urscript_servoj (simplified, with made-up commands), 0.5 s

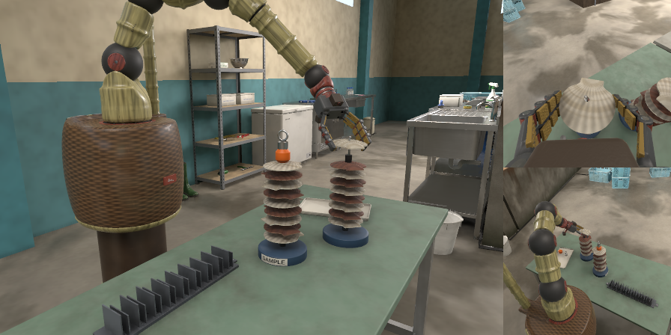R joints -29 24 53 59 -64 47 117, 737 187 298, 53 -46 -71, -65 -76 1, 103. Torso joints 371. Base. Camera 986 -879 490, -46 85 -24, 88 47 -2
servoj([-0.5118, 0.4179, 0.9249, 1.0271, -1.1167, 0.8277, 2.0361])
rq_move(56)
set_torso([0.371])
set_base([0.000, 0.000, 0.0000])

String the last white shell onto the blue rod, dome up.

servoj([-0.5133, 0.4741, 0.9560, 0.9857, -1.1648, 0.8098, 2.1043])
rq_move(28)
set_base([0.000, 0.000, -0.0002])
